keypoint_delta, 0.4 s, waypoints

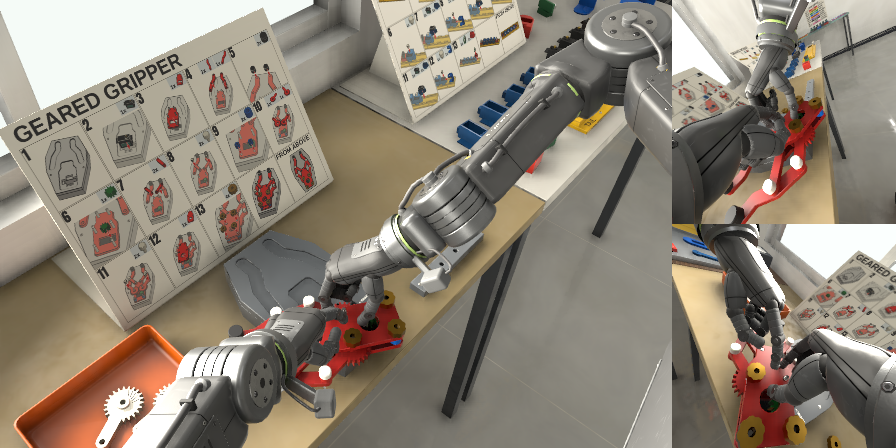R 22 623 442, -9 98 -20, -98 -5 20, 15, tips 12 19 105, 13 59 106, 5 37 62, -8 33 56, -18 33 50. L -5 626 380, 29 95 14, -21 20 -96, 0, tips 27 -65 79, 24 -92 102, 4 -33 54, -8 -31 50, -19 -31 46. Base. Camera 701, 1 72 69, 100 -1 0

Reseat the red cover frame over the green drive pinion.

R500502500496500501505501499t500500500i500500500m499500500r500500500l500500499 L500500500t500500500i500500501m500500500r500499499l501500500 B500500500
